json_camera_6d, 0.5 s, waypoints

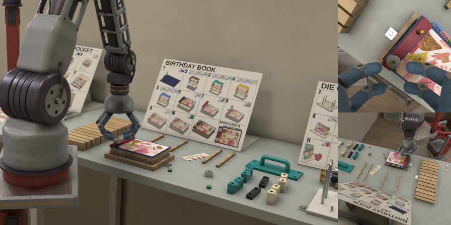R -164 83 1479, -6 96 27, 98 -1 22, 36, tips 18 -27 131, 18 25 131, -18 22 130, -18 -22 130. Base. Camera 557, 6 -96 -27
{"arm": {"position": [-0.164, 0.083, 1.479], "rotation": [-0.214, -0.278, 0.936, 0.975, -0.006, 0.221], "gripper": 0.036, "thumb": [0.018, -0.027, 0.131], "index": [0.018, 0.025, 0.131], "middle": [-0.018, 0.022, 0.130], "ring": [-0.018, -0.022, 0.130]}, "base": [0.000, 0.000, 0.000]}

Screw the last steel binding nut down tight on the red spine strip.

{"arm": {"position": [-0.040, 0.094, 1.439], "rotation": [-0.818, -0.203, 0.539, 0.573, -0.192, 0.797], "gripper": 0.030, "thumb": [0.018, -0.024, 0.130], "index": [0.018, 0.024, 0.130], "middle": [-0.018, 0.023, 0.130], "ring": [-0.018, -0.023, 0.130]}, "base": [0.000, 0.000, 0.000]}
